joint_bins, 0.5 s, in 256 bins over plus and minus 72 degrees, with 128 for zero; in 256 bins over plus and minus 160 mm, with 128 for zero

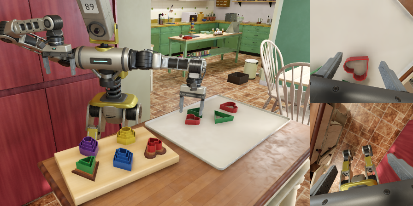R joints 127 36 -90 112 -54 98 -101, 324 -107 252, 0 0 -100, 0 -100 0, 110. L joints 110 113 -98 120 89 -95 -6, 270 481 78, 14 -3 -99, -23 -97 0, 81. Torso joints 402. Base. Camera 1269 465 546, -91 -14 -40, -15 99 1

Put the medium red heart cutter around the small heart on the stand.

128 128 128 128 128 128 128 255 128 142 125 133 122 133 133 187 127 128 128 128
